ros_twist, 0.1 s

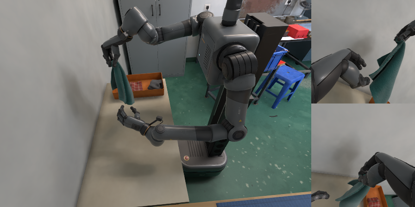R 584 93 421, 15 13 -98, 94 -32 11, 1, tips 16 36 124, 24 53 125, 6 55 125, -13 47 121. L 541 176 200, 36 -93 -2, -86 -33 -38, 35, tips 17 -21 124, 26 -72 125, 6 -73 125, -15 -73 121. Base. Camera 376 719 780, 2 -70 -71, -100 2 -4

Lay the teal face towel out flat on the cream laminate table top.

right_twist: {linear: {x: 0.000, y: 0.000, z: 0.000}, angular: {x: 0.00, y: 0.00, z: 0.00}}
right_gripper: {position: 0.000}
right_thumb: {thumb_x: 0.000, thumb_y: 0.000, thumb_z: 0.000}
right_index: {index_x: 0.000, index_y: 0.000, index_z: 0.000}
right_middle: {middle_x: 0.000, middle_y: 0.000, middle_z: 0.000}
right_ring: {ring_x: 0.000, ring_y: 0.000, ring_z: 0.000}
left_twist: {linear: {x: 0.028, y: -0.086, z: 0.004}, angular: {x: -0.08, y: -0.02, z: 0.03}}
left_gripper: {position: 0.035}
left_thumb: {thumb_x: 0.000, thumb_y: 0.000, thumb_z: 0.000}
left_index: {index_x: 0.000, index_y: 0.000, index_z: 0.000}
left_middle: {middle_x: 0.000, middle_y: 0.000, middle_z: 0.000}
left_ring: {ring_x: 0.000, ring_y: 0.000, ring_z: 0.000}
cmd_vel: {linear: {x: 0.000, y: 0.000}, angular: {z: 0.00}}
